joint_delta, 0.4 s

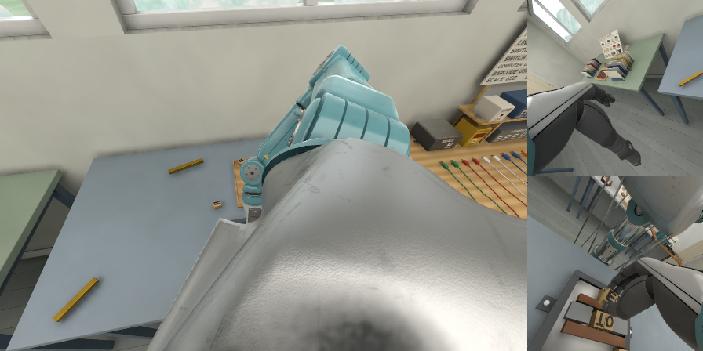R joints 14 83 -69 118 -79 38 84, 150 -303 77, 0 0 -100, -27 96 0, 23, tips 15 28 124, 23 66 126, 6 66 125. L joints 34 50 -7 132 52 -107 37, 407 309 380, 0 0 -100, -100 0 0, 96, tips 15 12 123, 21 -106 124, 4 -106 125. Torso joints 494. Base. Head -70 51. Camera 48 -72 686, 22 -60 -77, -94 -34 0

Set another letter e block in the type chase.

R503456494508412586472486t501512497i499494498m500494498 L499500500500500500500500
